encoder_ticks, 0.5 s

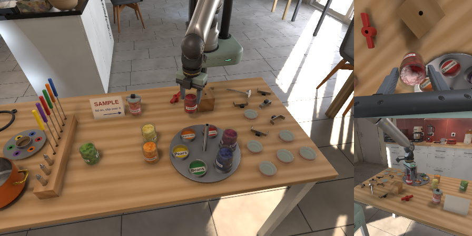R joints -1 33 -27 105 20 47 0, 510 -177 118, -1 0 -100, 60 80 0, 58. Torso joints 514. Base. Camera 1168 -326 667, -71 10 -70, 15 99 -2
2042,2426,1737,3245,2277,2579,2048,58,514,0,0,2048

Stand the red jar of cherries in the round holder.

2013,2510,1768,3077,2270,2656,2093,47,514,0,0,2048
